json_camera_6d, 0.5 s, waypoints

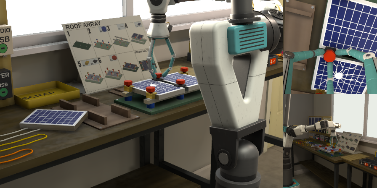R 64 -77 1830, 0 96 29, 43 26 -86, 32, tips 0 -22 199, 18 12 198, -20 12 199. Base. Camera 525, 0 -96 -29
{"arm": {"position": [0.064, -0.077, 1.830], "rotation": [0.901, -0.127, 0.414, 0.433, 0.256, -0.864], "gripper": 0.032, "thumb": [0.000, -0.022, 0.199], "index": [0.018, 0.012, 0.198], "middle": [-0.020, 0.012, 0.199]}, "base": [0.000, 0.000, 0.000]}

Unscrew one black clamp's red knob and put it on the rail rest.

{"arm": {"position": [0.064, -0.078, 1.829], "rotation": [0.673, 0.210, -0.709, -0.739, 0.195, -0.645], "gripper": 0.031, "thumb": [0.000, -0.022, 0.198], "index": [0.017, 0.012, 0.198], "middle": [-0.019, 0.012, 0.199]}, "base": [-0.001, 0.000, 0.000]}
